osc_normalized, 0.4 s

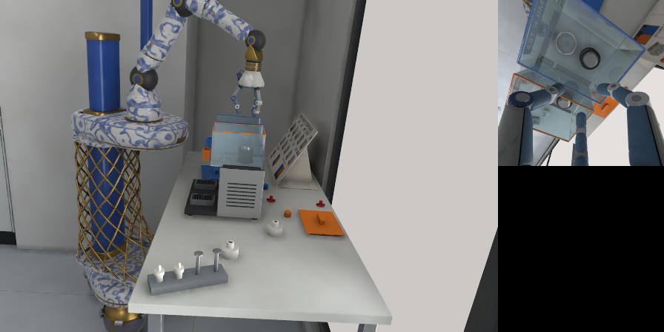R 529 36 1078, -1 0 -100, 87 49 -1, 57, tips 0 -37 147, 31 18 147, -31 18 147. Base. Camera 1162 -1249 1349, -41 86 -32, 89 45 9

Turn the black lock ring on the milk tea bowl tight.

[0.237, -0.446, -0.076, 0.001, -0.006, 0.021, 0.20, 0.000, 0.000, 0.000, 0.000, 0.000, 0.000, 0.000, 0.000, 0.000, 0.000, 0.000, 0.000]
